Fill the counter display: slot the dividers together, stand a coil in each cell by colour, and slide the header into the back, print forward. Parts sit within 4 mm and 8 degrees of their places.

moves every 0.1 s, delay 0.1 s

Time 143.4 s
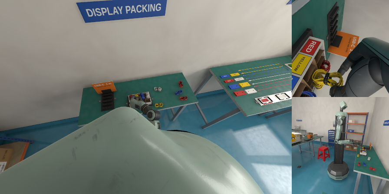C559 R478674358498544590400497499016t520532649i520580650m509554576r486552567e508661224 E556559

R501502491
R500504497497499499500
R499507506492499498500
R498513513486500497500t499508498m500500499
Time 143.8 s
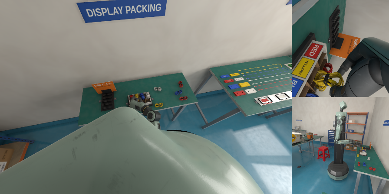C559 R478676357498549587400498499016t520532649i520580650m509554576r486552567e508661226 E556559

R497518515483500496500
R498516510488500498500
R499512503
R500506499
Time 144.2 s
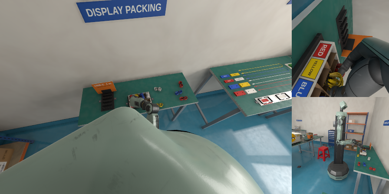C559 R477683360500563578400501499016t519532649i520580650m509554576r486552567e509662236 E556559

hold
R500500500
hold
R500500500
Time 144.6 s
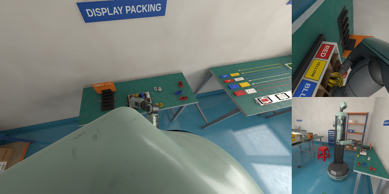C559 R477684360500563578400501499016t519532649i520580650m509554576r486552567e508662236 E556559

hold
Rt501504499i501496499
Rt499500500i500499500
Rt500499500i500501500
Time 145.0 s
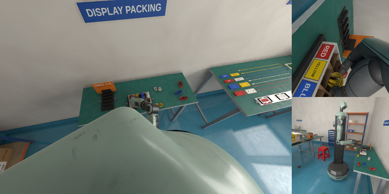C559 R477684360500563578400501499016t519532649i520581650m509554576r486552567e508662236 E556559

hold
Rt500499500i500501500
Rt500499500i500501500
Rt500498500i500502500
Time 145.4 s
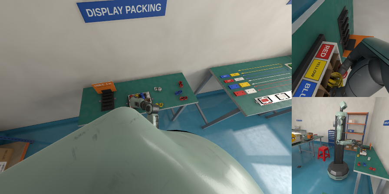C559 R477684360500563578400501499018t519530649i520582650m509554576r486552567e508662236 E556559

Ri500501500m500499502r500499502
R501499500m500499507r500498506
R501496500t501500500r500497508
R501494500m499500507r500498508
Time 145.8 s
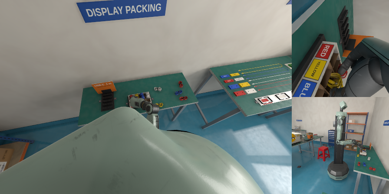C559 R478683360500563578400501499020t519529649i520583650m509553581r486549573e508662236 E556559

R502494501m499500503r500499506
R502494501m500500503r500500504
R502494500m500500503
R502491500499502500500
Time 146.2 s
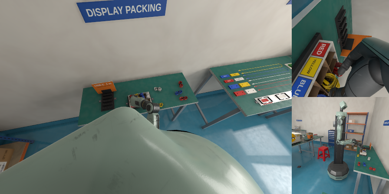C559 R478680361500563578400501499020t519529649i520583650m508553585r486548579e508662237 E556559

R501486501497505502500m500500503r500500501
R502484502494511505500m500500503
R505486504490518508500
R511488507488523511500t500498500i499502500
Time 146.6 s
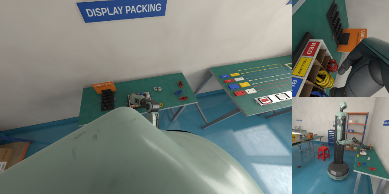C559 R480675361508570571401495516019t519529649i520583650m508553589r486548580e509662239 E556559

R520489511488528514500t500496500i499504500
R529490514490531516500
R537492517493531518500t500498500i500502500
R544494519496531519500
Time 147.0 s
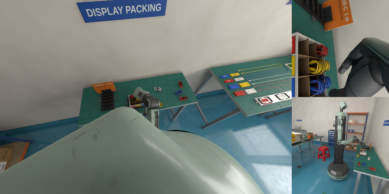C559 R493671367516584552422478559025t519526649i519587650m508553589r486548580e509662244 E556559

R550496521497531520500
R554498522498531521500
R557500522499530521500
R559501522499528521500
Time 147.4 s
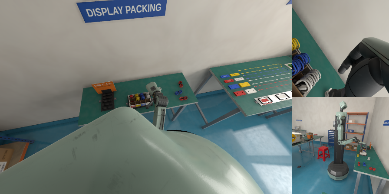C559 R516670376509590542467463587025t519526649i520587650m508553589r486548580e510662249 E556559

R559502522499528521500
R559503521498528521500
R559504521498528521500
R559506520498528521500
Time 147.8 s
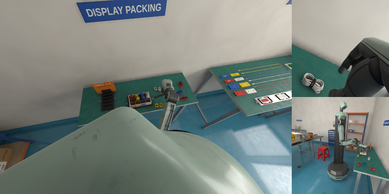C559 R541671385495592538518464591025t519526649i520587650m508553589r486548580e515661260 E556559

R559507519497529521500
R558508518497530521500
R556508517498531520500
R553509515498532519500
